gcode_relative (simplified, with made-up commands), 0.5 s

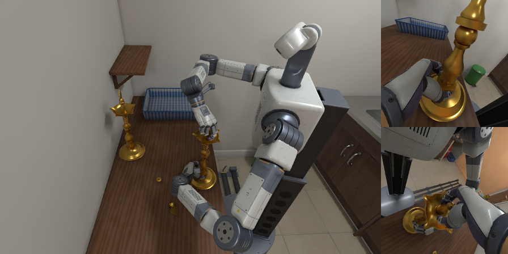R 331 101 1122, 0 0 -100, -79 62 0, 34, tips 15 22 124, 24 71 126, 6 71 125, -10 40 66, -21 39 60. L 332 102 850, -61 -46 -64, -53 84 -10, 41, tips 14 -19 124, 24 -79 125, 7 -72 125, -10 -40 62, -21 -39 57. Base. Camera 261 772 1721, 16 -75 -64, -97 -24 4

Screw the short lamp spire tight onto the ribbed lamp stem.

T1 G91 G1 X-1.3 Y-0.2 Z0.5 A0.2 B0.0 C53.7 S33.6
T2 G91 G1 X0.0 Y0.0 Z0.0 A0.0 B0.0 C0.0 S26.3
T2 M100 (thumb) 0.5 -1.3 0.2
T2 M100 (middle) -0.1 1.1 0.0
T2 M100 (ring) 0.1 -0.5 -3.8
T2 M100 (little) 0.2 -1.0 -3.7
